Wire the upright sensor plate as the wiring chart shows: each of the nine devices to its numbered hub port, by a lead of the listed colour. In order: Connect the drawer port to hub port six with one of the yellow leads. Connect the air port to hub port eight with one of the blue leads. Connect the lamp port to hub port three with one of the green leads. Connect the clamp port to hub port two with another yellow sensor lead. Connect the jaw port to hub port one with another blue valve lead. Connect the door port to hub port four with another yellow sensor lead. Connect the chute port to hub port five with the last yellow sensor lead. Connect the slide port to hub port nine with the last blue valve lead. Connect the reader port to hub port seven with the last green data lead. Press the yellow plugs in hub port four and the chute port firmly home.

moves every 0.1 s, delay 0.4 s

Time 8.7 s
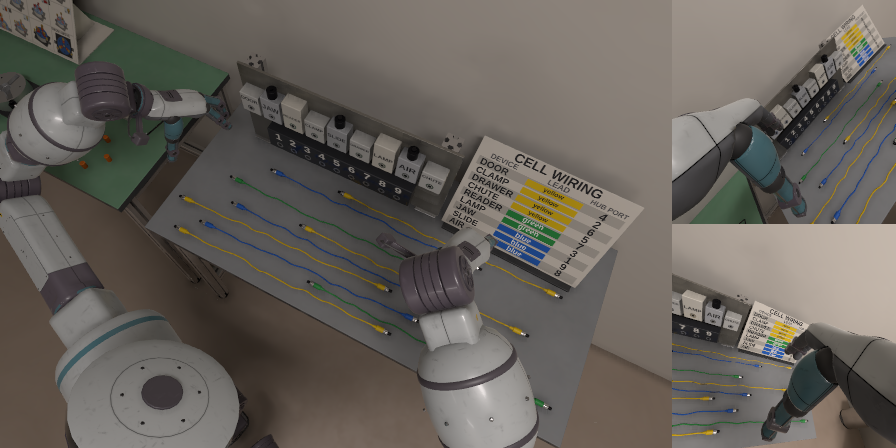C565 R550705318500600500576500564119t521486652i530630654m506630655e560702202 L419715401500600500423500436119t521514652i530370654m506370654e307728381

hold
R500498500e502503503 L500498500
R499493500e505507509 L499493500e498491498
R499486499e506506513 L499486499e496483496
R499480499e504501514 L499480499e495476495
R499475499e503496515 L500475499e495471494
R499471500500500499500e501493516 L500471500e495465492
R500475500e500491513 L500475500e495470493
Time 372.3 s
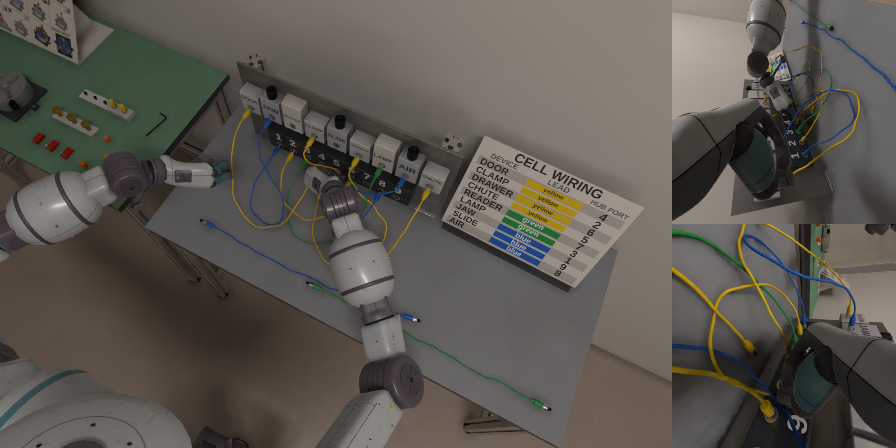C565 R495797428541561568412507547000t524550631i529564633m509556578e528777275 L415767417526562574404507528006t524461633i527423635m509446592e282734325

Ri502488493
hold
Ri502487493
Rt504515492
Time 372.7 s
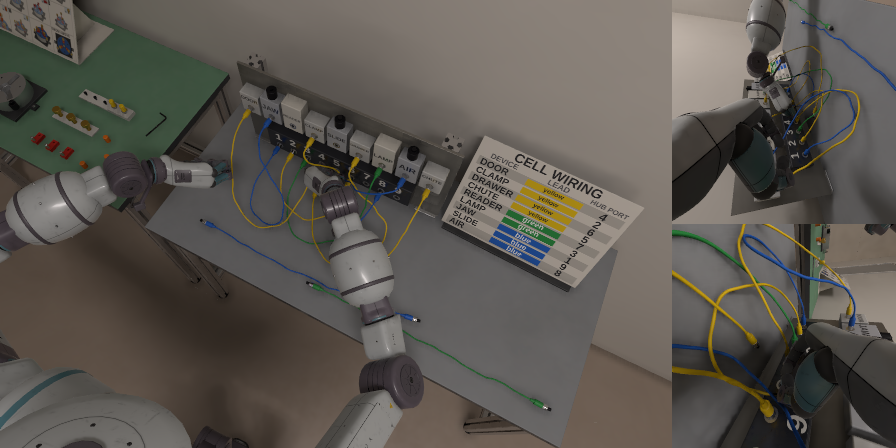C565 R495797428541561568412507547000t524550632i529564634m509556578e528777275 L415767417526562574404507528006t524461633i527423635m509446592e282734325

hold
R496495493t502511494i501492495m500500503
R491488485t501500498i499502498m500499507
R487482475t501490502i498512501m500497510
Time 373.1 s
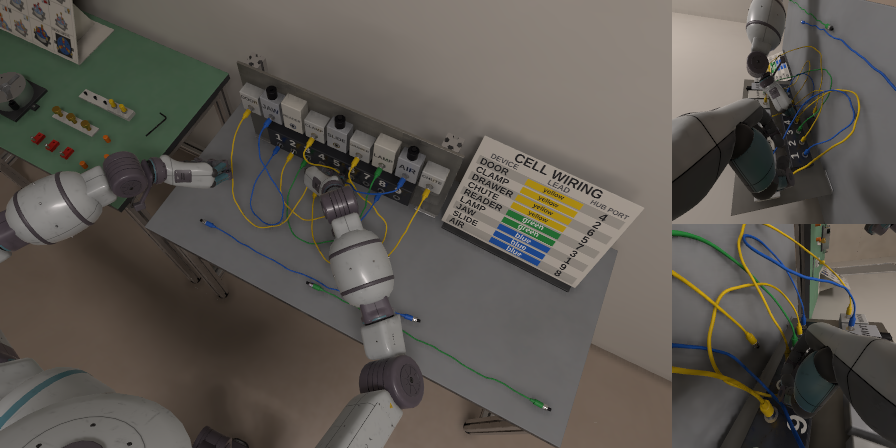C565 R495797428541561568412507547000t523550632i528564634m509556578e528777275 L415767417526562574404507528006t524461633i527423635m509446592e282734325

R483478468t501489502i498513501m500499506
R481478462500501501500t500491501m500500503
R481480458501502502500t500496500m500501506
R486480455502502503500
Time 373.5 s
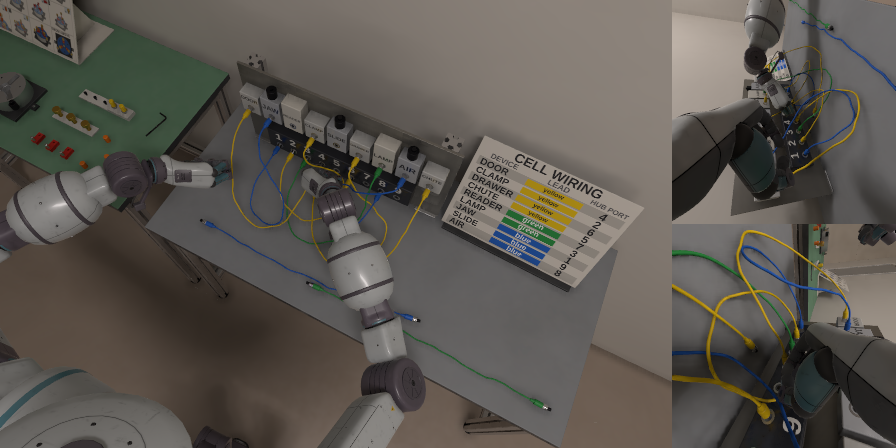C565 R492793423541561568412507547000t524549632i528568633m509554585e530778272 L415767417526562574404507528006t524461633i527423635m509446592e282734325

R492480453502503505500
R499479454502504505500
R503480456502504505500
R505482462502503504500
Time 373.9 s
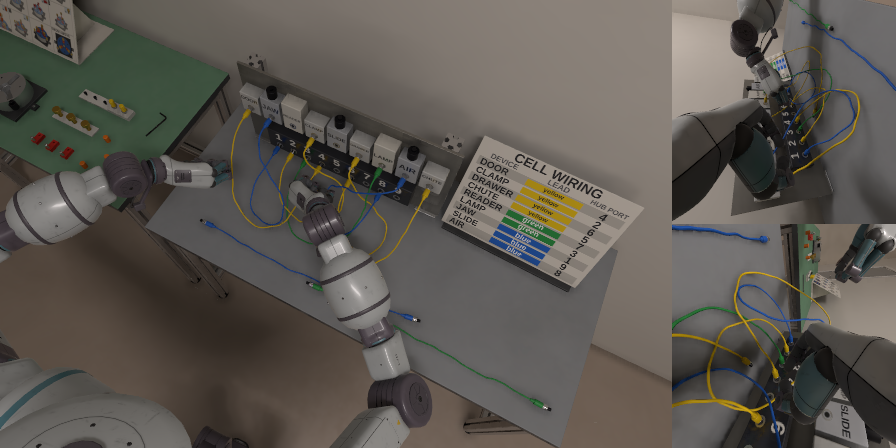C565 R485784405541561568413504549006t524540633i526578635m509554592e534783263 L415767417526562574404507528006t524461633i527423635m509446592e282734325

R505485469502503503500
R505488477501502502500
R505492483500502502500
R503494490
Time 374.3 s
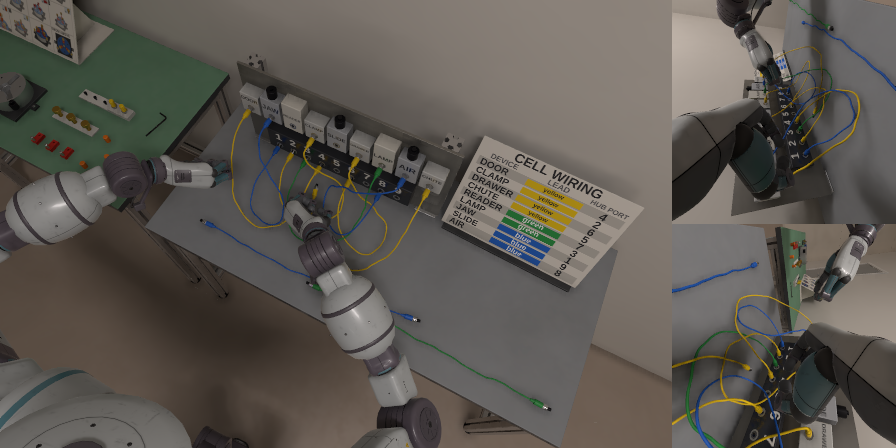C565 R485775387540561568415496553006t524539633i526578635m509554593e539788250 L415767417526561574404507528006t524461633i527423635m509446592e282734325

hold
R500500500500500500500
hold
R501501500t500499500
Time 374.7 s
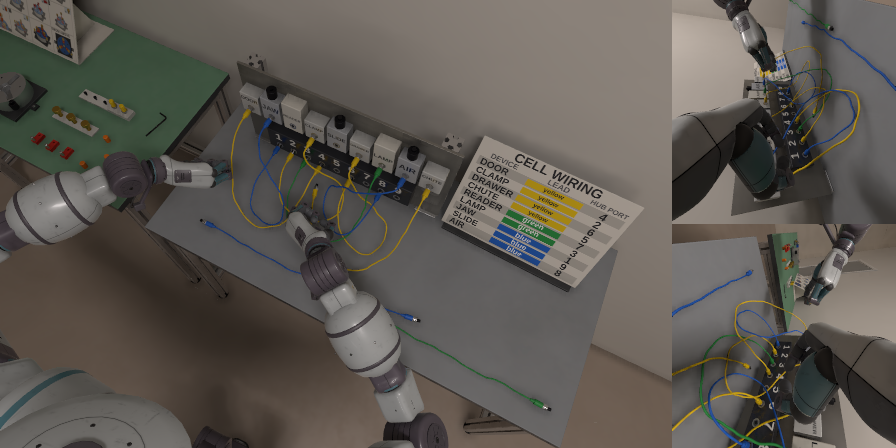C565 R487772379540561568417493555006t524539633i526578635m509554593e541788246 L415767417526561574404507528006t524461633i527423635m509446592e282734325

R506504495500503500500t500496500i500503500
R513509489499508500500t500492501i499507500
R519513484499513499500
R523515481499516499500t500496499
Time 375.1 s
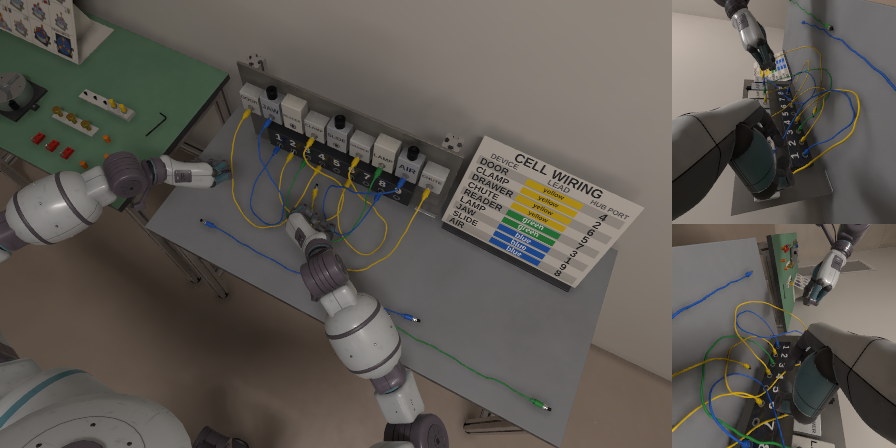C565 R487771379540561568417493555007t524539633i526578635m509554593e542789245 L415767417526562574404507528006t524461633i527423635m509446592e282734325

R523517480499517499500t500499499
R523517480499518498500
R523516481498518498500
R522516481498518498500
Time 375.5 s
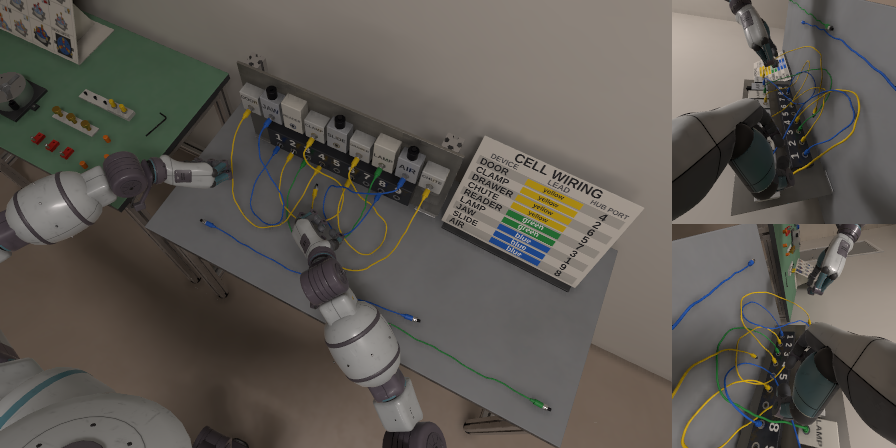C565 R493775374548562562424494565017t524532634i525584635m509554593e541791241 L415767417526562574404507528006t524461633i527423635m509446592e282734325

R522517482499519498500
R523519483499519498500
R525522487498519499500
R527527493498518499500
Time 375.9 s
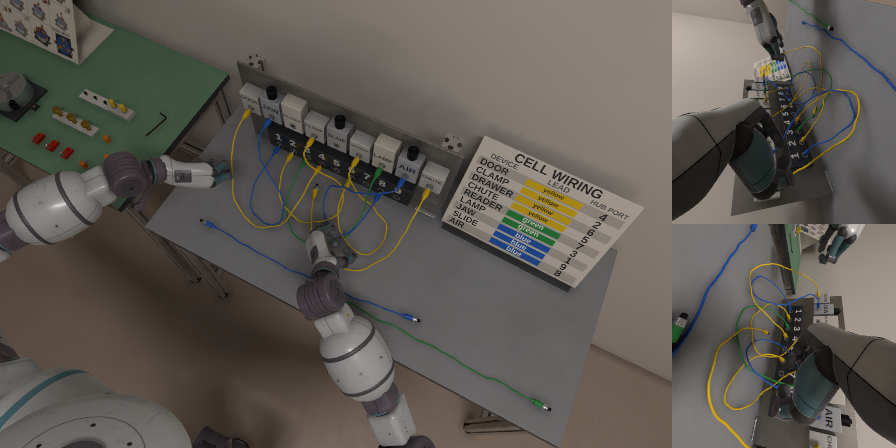C565 R504782365563562547443496582017t524532633i525585635m509554593e537798234 L415767417526562574404507528006t524461633i527423635m509446592e282734325

R527530500499513498500
R527531505
R526527506500502499500
R524521506
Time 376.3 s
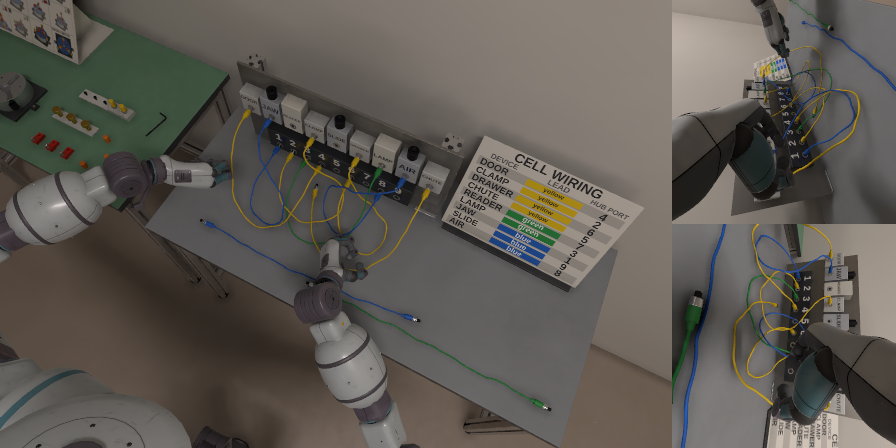C565 R514791358573562527466499594017t524532633i525585635m509554593e532803229 L415767417526562574404507528006t524461633i527423635m509446592e282734325

R519516505
R515512504
R508507502
hold
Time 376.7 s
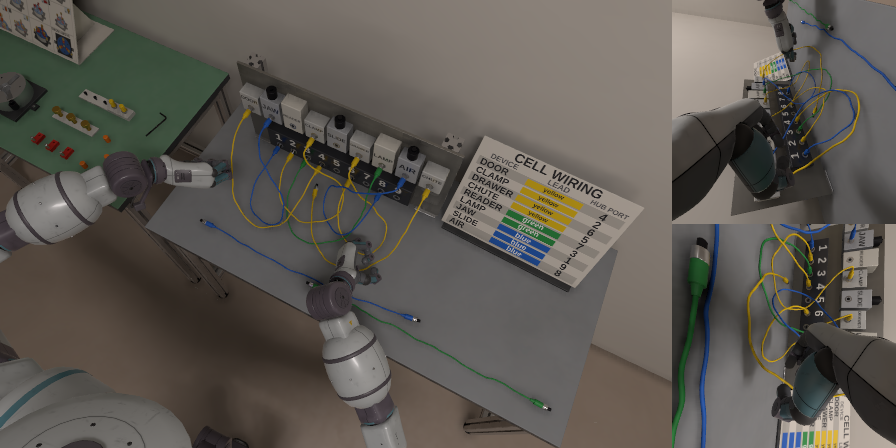C565 R526803359576562520475500597017t524532633i525585635m509554593e531805225 L415767417526562574404507528006t524461633i527423635m509446592e282734325

hold
hold
hold
Rt500503500i500497500
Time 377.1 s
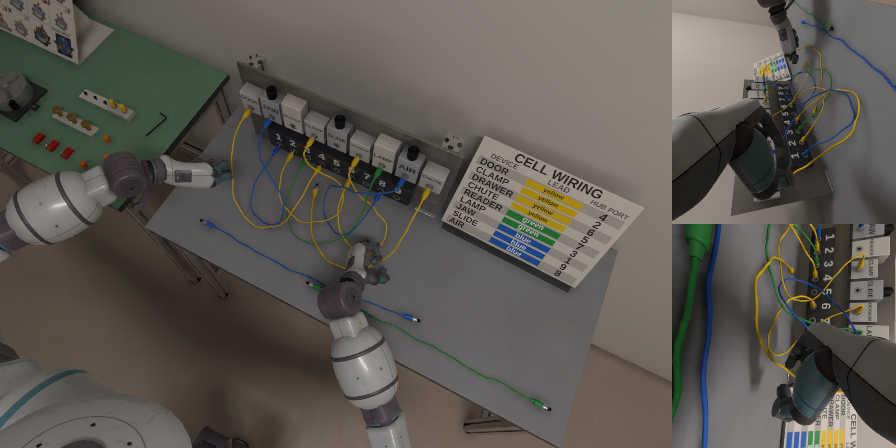C565 R531807360576561520475500597017t524532633i525585635m509554593e533805223 L415767417526562574404507528006t524461633i527423635m509446592e282734325

Rt500505500i500495500
hold
Ri500495500
Ri500495500
Rt500501500i501495500
Rt500502500i501495500
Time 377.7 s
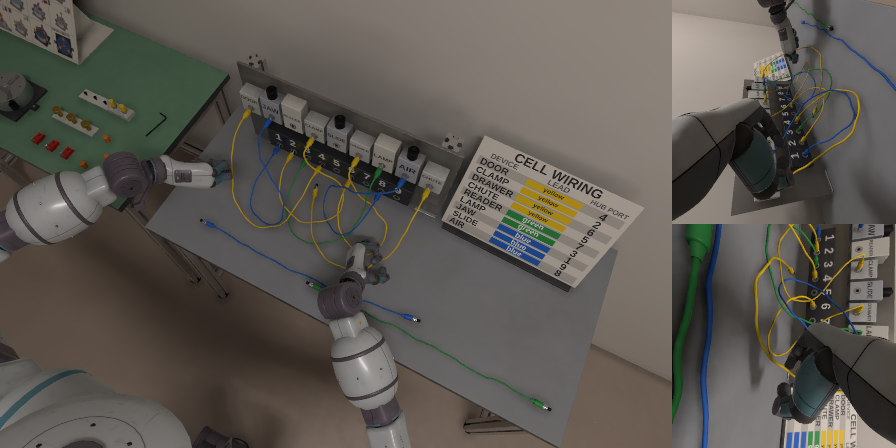C565 R531807360576561520474500597012t524535633i526581635m509554593e533805223 L415767417526562574404507528006t524461633i527423635m509446592e282734325

Rt500503500i500495500
Rt500504500i500495500
Rt500504500i500495500
Rt500504500i501495500
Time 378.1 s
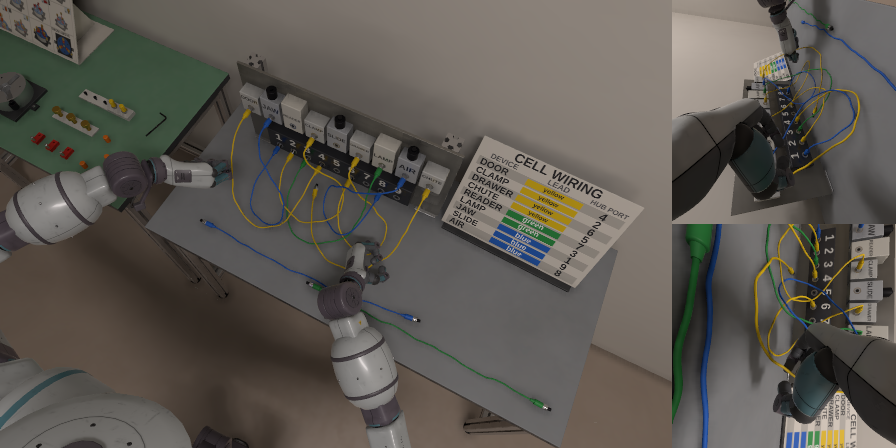C565 R531807360576561520474500597007t524537633i527576635m509554593e533805223 L415767417526562574404507528006t524461633i527423635m509446592e282734325

Rt500504500i501495500
Rt500504500i501495500
Rt500504500i500495499
Rt500505500i500496499
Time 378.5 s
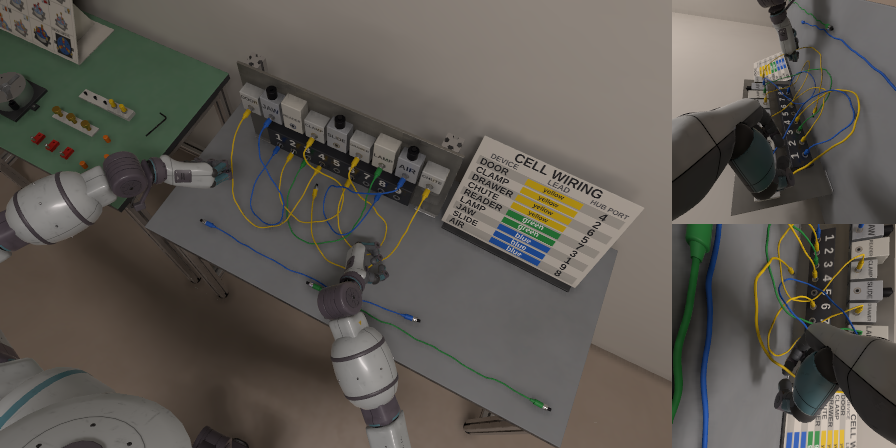C565 R531807360576561520474500597000t524542633i527569635m509554593e533805223 L415767417526562574404507528006t524461633i527423635m509446592e282734325

Rt500505500
R501498497t500505499
R501491489t500506499
R502483480
R504477473t501506499
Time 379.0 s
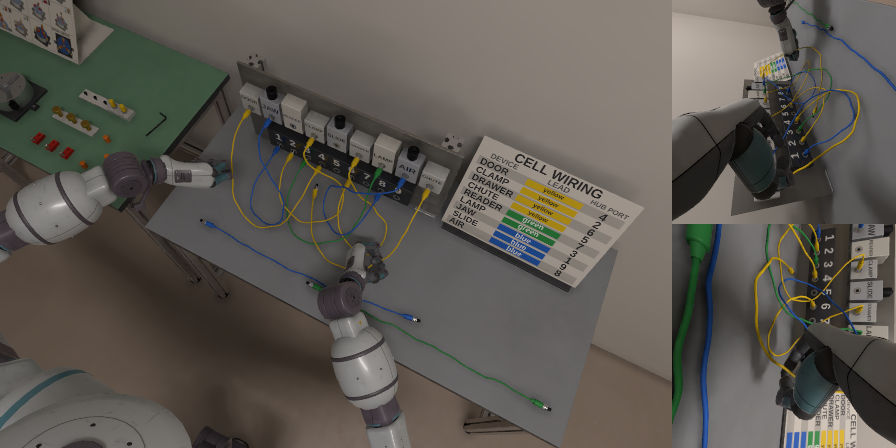C565 R531807360576561520474500597000t524547634i528564635m509554593e533805223 L415767417526562574404507528006t524461633i527423635m509446592e282734325

R506474470t501506499
R508473470t501502498i501498498
R510472472t501504497i501495497m500500497
R514471474t501506496i501494496m500499496e520485486
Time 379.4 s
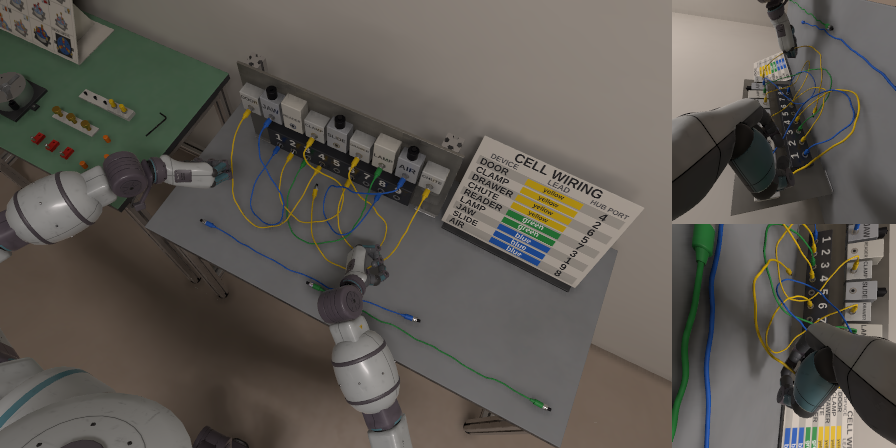C565 R531803356576561521474500597000t523549634i528564636m509554593e535804220 L415767417526562574404507528006t524461633i527423635m509446592e282734325

R518470476i501494497m500499496
R522470480m500500496
R525471483m500500496
R526471485m500500496
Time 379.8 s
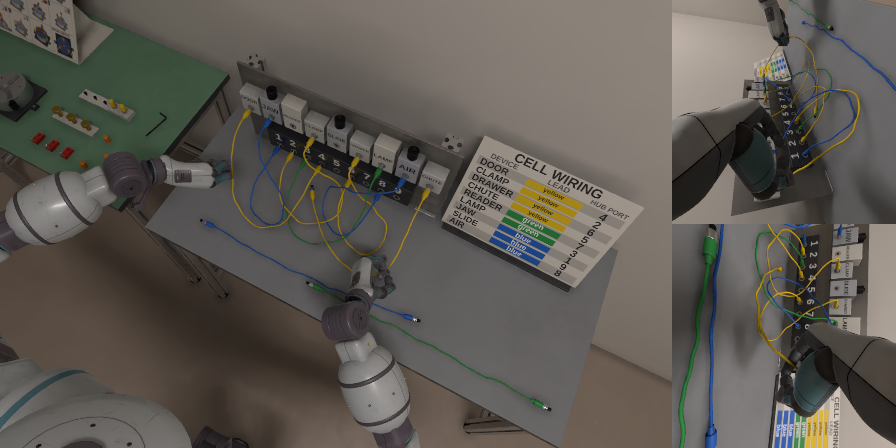C565 R534792344576561521474499597000t524550634i528565636m509554593e541801212 L415767417526562574404507528006t524461633i527423635m509446592e282734325

R527472487m500500496
R528472488m500500496
R529472488m500500496
R529471489m500500497
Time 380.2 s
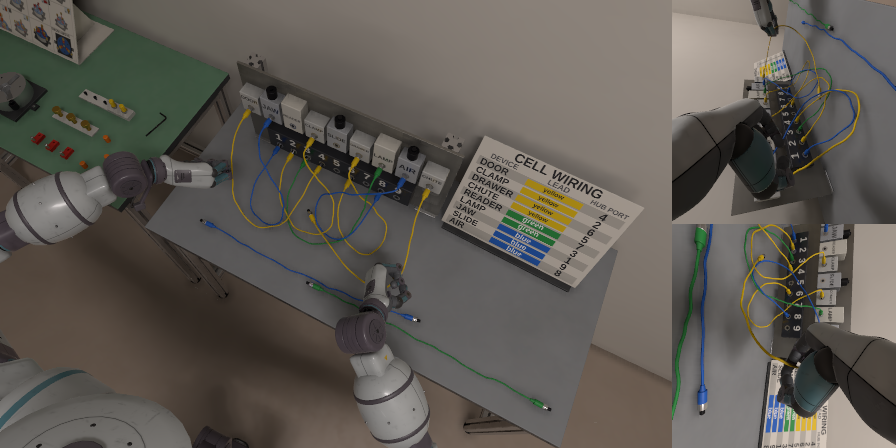C565 R543780335576561521474499597000t523550634i528565636m509554587e550793206 L415767417526561574404507528006t524461633i527423635m509446592e282734325

R529471491m500501497
R530472494
R531472497m500502498
R531472499500500500500
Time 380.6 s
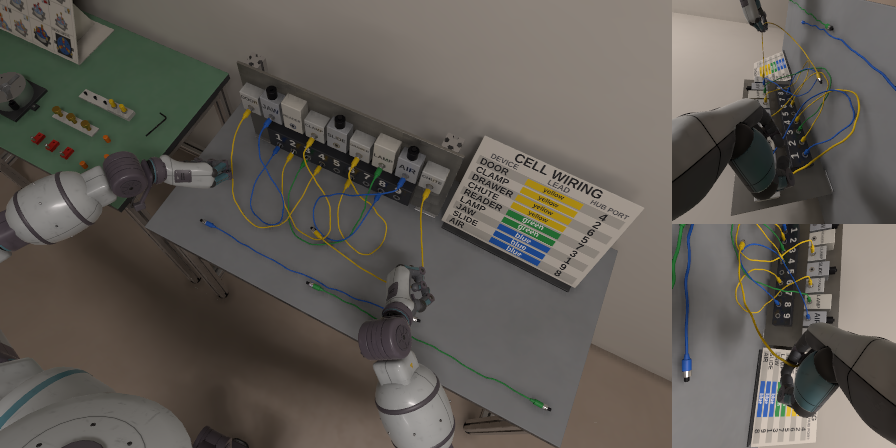C565 R554768330576561521474500597000t523550634i528565636m509554582e557785202 L415767417526562574404507528006t524461633i527423635m509446592e282734325

R532471502
R532472505
R532472506
R533472506
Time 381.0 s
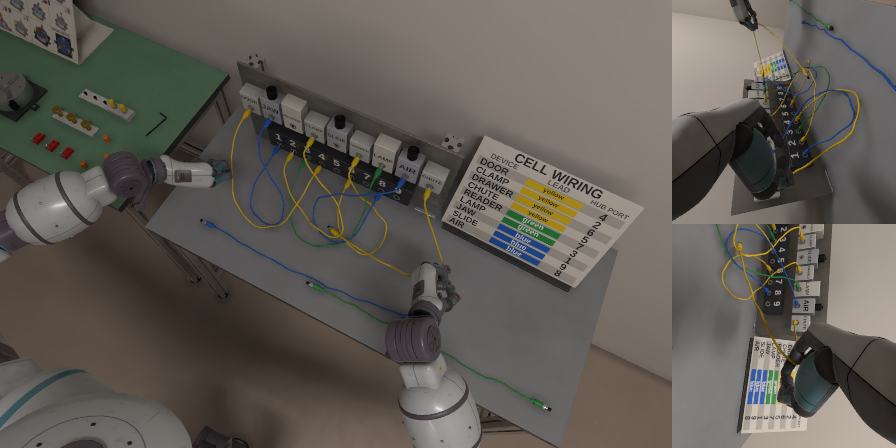C565 R568755327576562520475500597000t523550634i528565636m509556579e565775200 L415767417526562574404507528006t524461633i527423635m509446592e282734325

R532473507
R530475507
R527478506
R522481503
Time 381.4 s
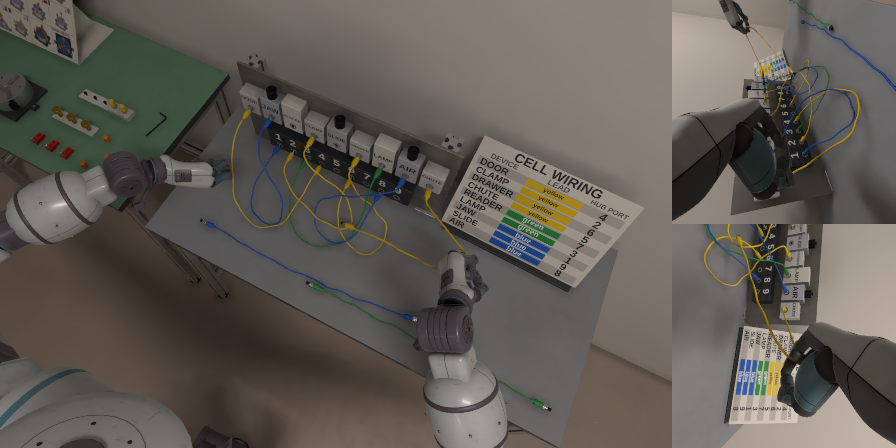C565 R581744330576562520475501597000t523551634i528566636m509556578e569767203 L415767417526562574404507528006t524461633i527423635m509446592e282734325

R516485501
R509491499
hold
hold
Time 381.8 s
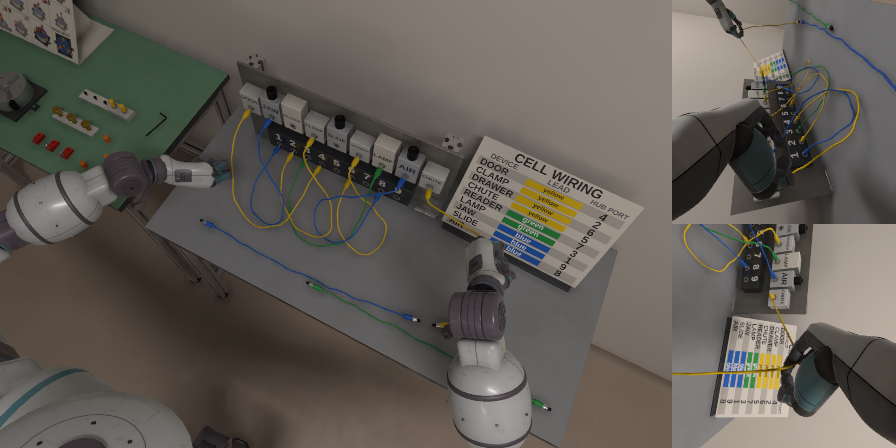C565 R593735334576562519474501597000t523551633i528566636m509556578e572762208 L415767417526562574404507528006t524461633i527423635m509446592e282734325

R501500500
hold
hold
hold
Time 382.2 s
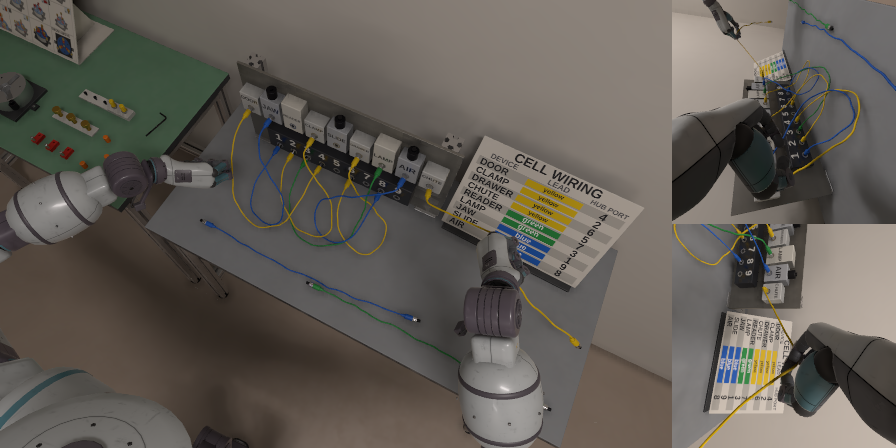C565 R596732334576561520474501597000t523551633i528566636m509556578e573761208 L415767417526562574404507528006t524461633i527423635m509446592e282734325

hold
hold
hold
hold
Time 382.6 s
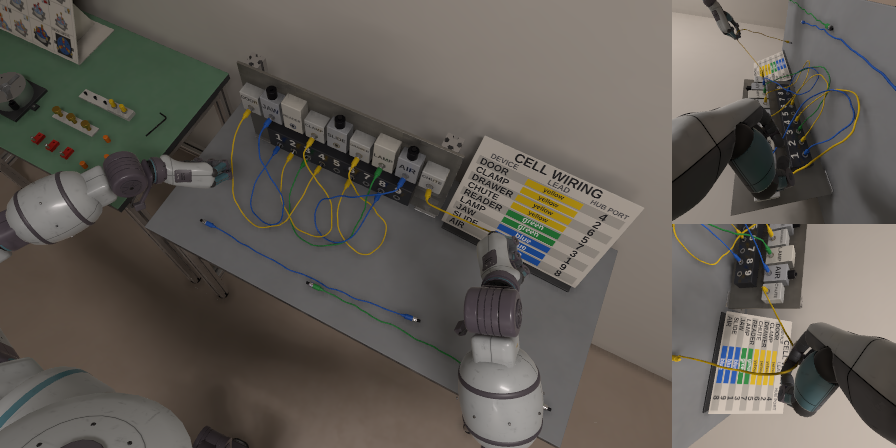C565 R596732334576561520474500597000t523551633i528566636m509556578e572761208 L415767417526562574404507528006t524461633i527423635m509446592e282734325

hold
hold
hold
hold
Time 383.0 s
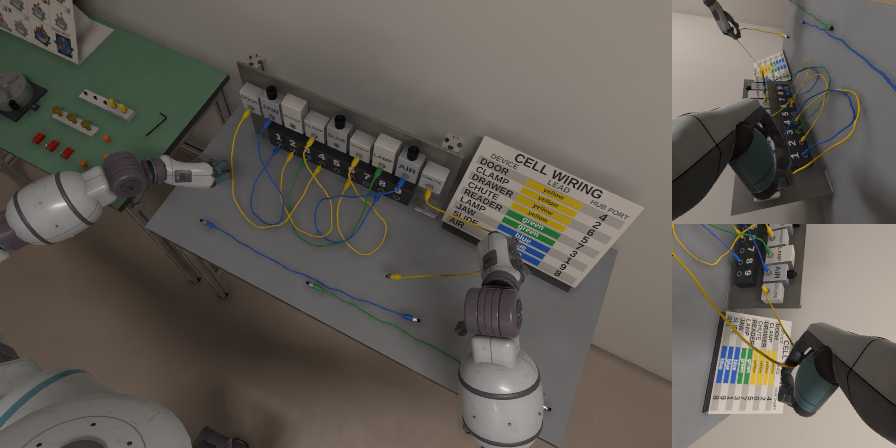C565 R596731334576561520474500597000t523551633i528566636m509556578e572761208 L415767417526562574404507528006t524461633i527423635m509446592e282734325

hold
R504502510
R508504521
R510506529
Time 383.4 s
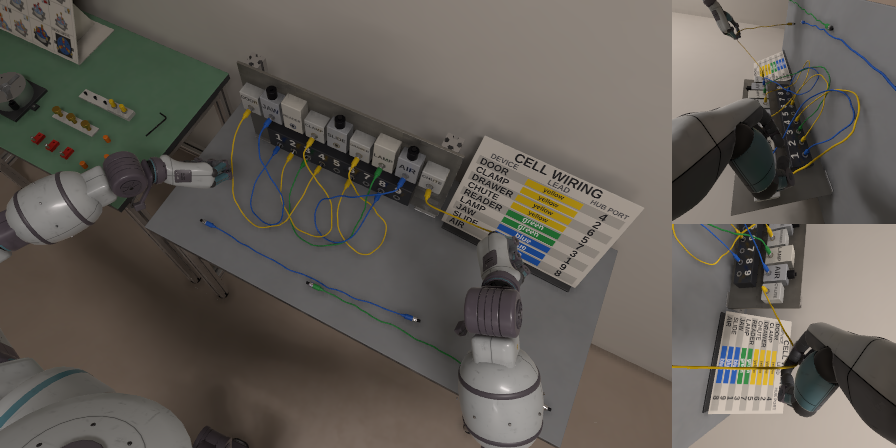C565 R596731334576561520474500597000t523551633i528566636m509556578e572761208 L415767417526562574404507528006t524461633i527423635m509446592e282734325

R510508530
R507514528
R504519523
R499526515
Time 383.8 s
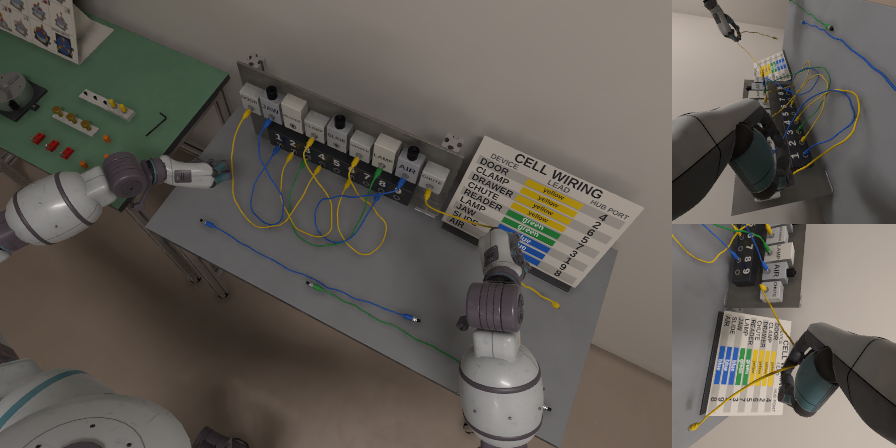C565 R597732338576562520474500597000t523551633i528565636m509556578e572761212 L415767417526561574404507528006t524461633i527423635m509446592e282734325

R495530507
R489531502
R482527499
R477523497499499501500
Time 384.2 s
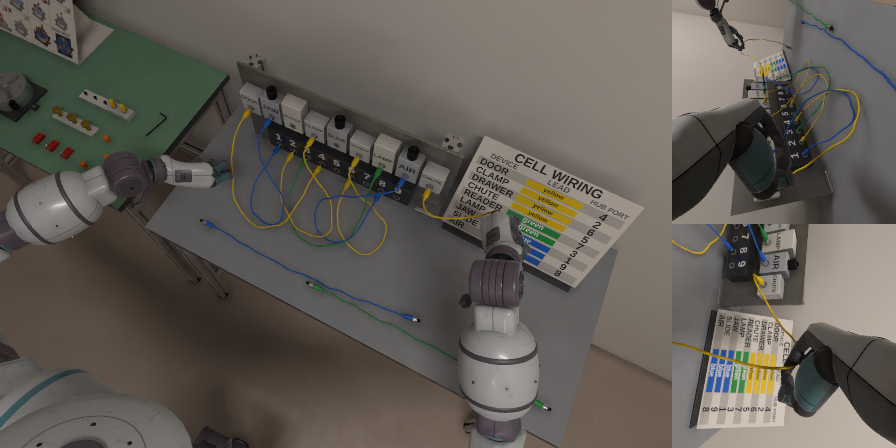C565 R601739350576562520475500597000t523551633i528565636m509556578e569764221 L415767417526562574404507528006t524461633i527423635m509446592e282734325

R474520496499499503500
R473517495499498503500
R473517494498498504500
R474516494498498505500
